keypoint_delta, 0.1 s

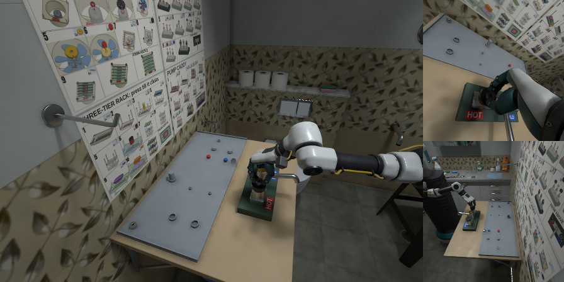R 144 506 526, -1 100 -1, -79 0 62, 16, tips 15 30 124, 24 61 126, 6 61 125, -10 43 56, -22 41 51. Base. Camera 638, -2 55 84, 100 3 0

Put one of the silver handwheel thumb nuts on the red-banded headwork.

R498500499483500506522500499t503515496i498491497m500495498r500499500l500500500 B500500500
